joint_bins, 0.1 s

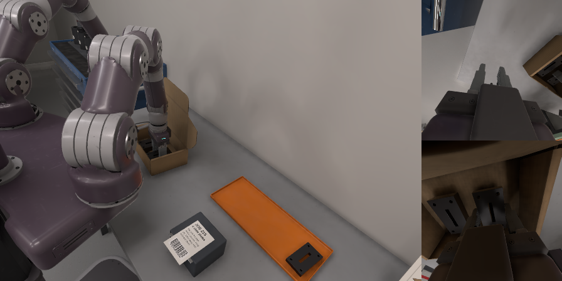R joints -30 52 30 76 0 22 55, 425 24 32, 0 0 -100, -41 -91 0, 55. L joints 21 47 8 88 0 38 -21, 480 356 161, -3 -1 -100, 1 -100 1, 30. Torso joints 786. Base. Camera -141 -523 683, 71 39 -59, 54 -83 9

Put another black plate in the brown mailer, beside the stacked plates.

128 131 128 126 128 127 128 123 128 128 128 128 128 128 128 80 128 128 128 128
